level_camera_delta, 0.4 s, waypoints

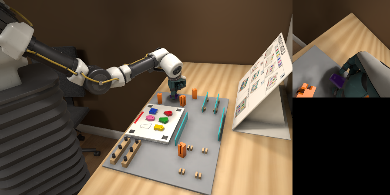R 84 534 952, -1 100 0, 29 0 96, 21, tips 15 22 124, 15 72 126, 7 43 74, -10 40 66, -22 39 59. Base. Camera 559, -5 49 87, 99 10 0

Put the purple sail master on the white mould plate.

R500501499500500500501t499501500i500500500m500501500r500500500l501500499 B500500500
